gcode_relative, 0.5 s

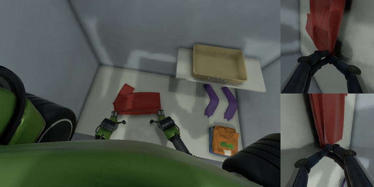R 351 -88 50, 74 16 -65, 64 14 76, 0, tips 0 -7 145, 12 3 146, -12 6 147. L 280 234 50, 74 16 -65, -64 -14 -76, 0, tips 0 8 144, 12 -4 146, -12 -3 146. Base. Camera 88 11 967, 39 7 -92, 19 -98 0

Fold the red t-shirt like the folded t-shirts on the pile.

T1 G91 G1 X-24.7 Y-5.2 Z-11.4 A0.3 B-1.2 C0.0 S0.0
T2 G91 G1 X-24.6 Y-6.0 Z-10.6 A0.3 B-1.6 C-0.4 S0.0
